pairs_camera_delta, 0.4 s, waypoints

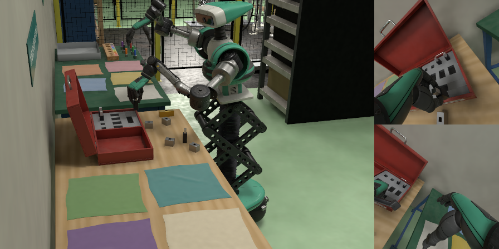R -252 -435 2359, -2 91 41, -98 6 -19, 96, tips 15 -12 123, 21 106 124, 4 106 125, -13 107 122, -28 104 102. L -264 -118 2256, -2 91 42, 87 -19 46, 8, tips 15 -29 124, 17 -59 125, 6 -45 63, -10 -43 56, -22 -42 51. Base. Camera 951, 2 -91 -41

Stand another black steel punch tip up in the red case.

R: position x=+0 y=+0 z=+0 | L: position x=-135 y=+38 z=-90 rotation rx=-0.2 ry=+11.6 rz=+5.6 grip=-8 thumb thumb_x=+1 thumb_y=-11 thumb_z=-3 index index_x=+2 index_y=+12 index_z=-4 middle middle_x=+0 middle_y=+0 middle_z=+0 ring ring_x=-1 ring_y=+0 ring_z=+1 little little_x=+0 little_y=+0 little_z=+0
